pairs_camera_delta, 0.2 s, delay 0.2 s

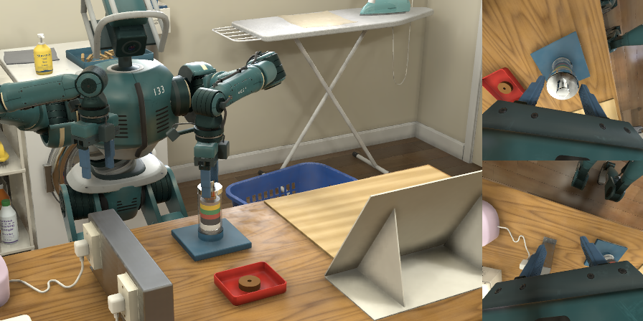R -332 17 1791, 0 93 38, 56 -31 77, 66. L -74 60 1826, 0 92 39, 19 -38 90, 67. Base. Camera 902, 0 -92 -38

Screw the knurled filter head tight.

R: position x=+0 y=+0 z=+0 rotation rx=-0.1 ry=+0.0 rz=+0.0 | L: position x=+0 y=-1 z=+0 rotation rx=-0.2 ry=-39.9 rz=-16.9 grip=-17 | base forward=+0 left=+0 turn_left=+0.0
